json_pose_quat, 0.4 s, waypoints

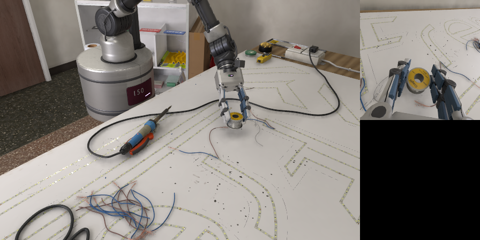R 666 -27 81, 62 -52 -59, -64 -77 0, 51. Camera 1053 -728 585, -56 62 -56, 74 67 -1
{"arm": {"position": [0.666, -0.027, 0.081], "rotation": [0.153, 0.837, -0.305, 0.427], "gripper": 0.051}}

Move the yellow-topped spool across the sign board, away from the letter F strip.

{"arm": {"position": [0.658, -0.025, 0.098], "rotation": [0.154, 0.837, -0.306, 0.427], "gripper": 0.045}}
